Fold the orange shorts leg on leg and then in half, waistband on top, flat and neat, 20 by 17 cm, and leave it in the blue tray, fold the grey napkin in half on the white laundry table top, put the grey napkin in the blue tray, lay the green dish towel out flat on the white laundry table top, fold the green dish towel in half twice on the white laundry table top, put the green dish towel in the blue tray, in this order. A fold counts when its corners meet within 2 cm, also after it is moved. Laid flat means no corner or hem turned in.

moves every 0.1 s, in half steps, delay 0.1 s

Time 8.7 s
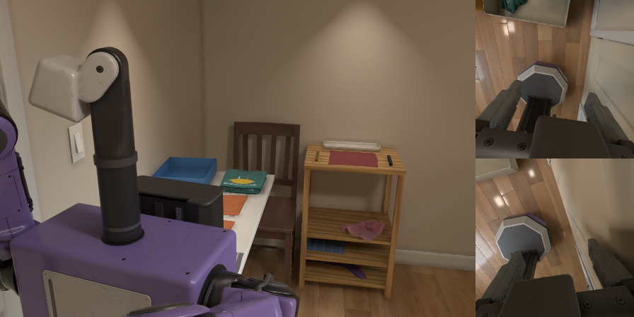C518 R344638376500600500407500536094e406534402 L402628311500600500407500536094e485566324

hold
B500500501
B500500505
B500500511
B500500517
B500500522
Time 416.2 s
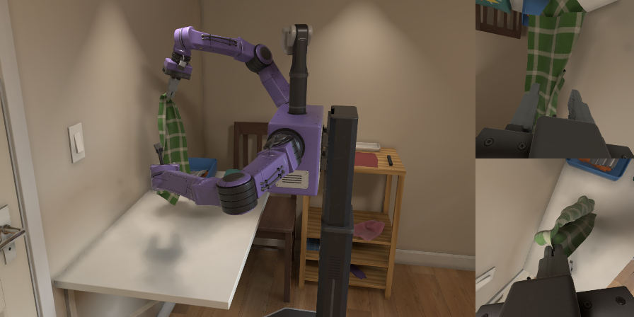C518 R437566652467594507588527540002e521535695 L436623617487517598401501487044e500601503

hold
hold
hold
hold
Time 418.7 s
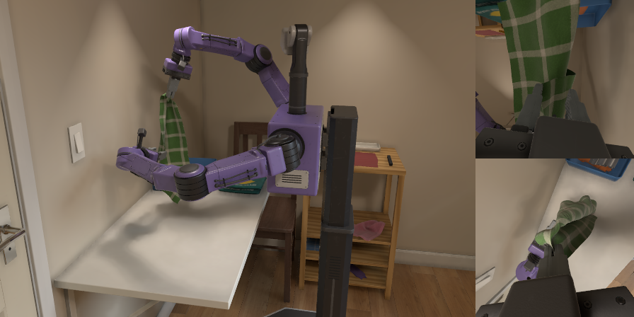C518 R437566652467594507588527540002e521535695 L425620651531518593409479535036e467608540

hold
hold
R501500502
hold
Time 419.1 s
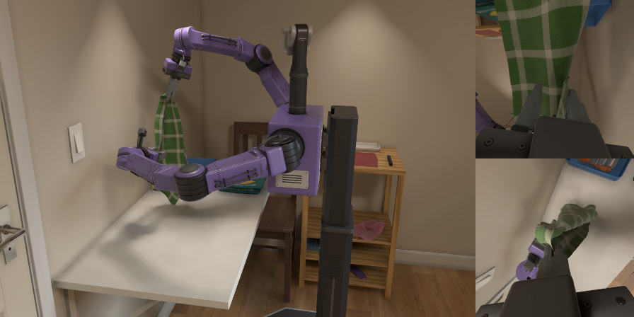C518 R437566652467594507588527540003e521535695 L425620650531518593409479535036e467608540

L500500500
hold
hold
hold
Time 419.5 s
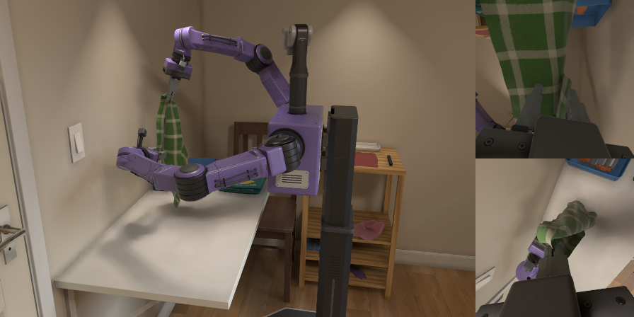C518 R437566652467594507587527540003e521535695 L425620650531518593409479535036e467608540

hold
hold
hold
hold
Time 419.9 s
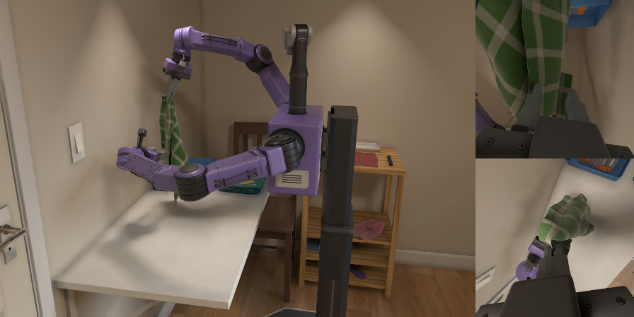C518 R437566652467594507588527540003e521535695 L425620650531518593409479535036e467608540

hold
hold
hold
hold
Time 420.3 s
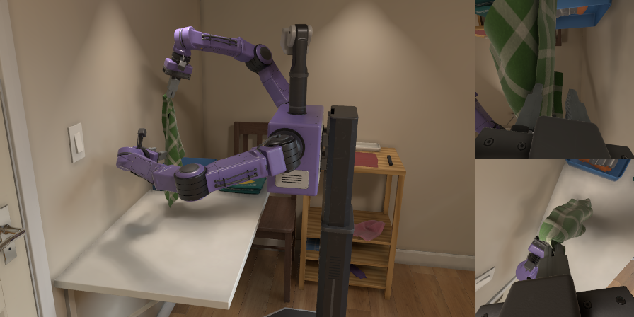C518 R437566652467594507588527540003e521535695 L425620650531518593409479535036e467608540

hold
hold
hold
hold
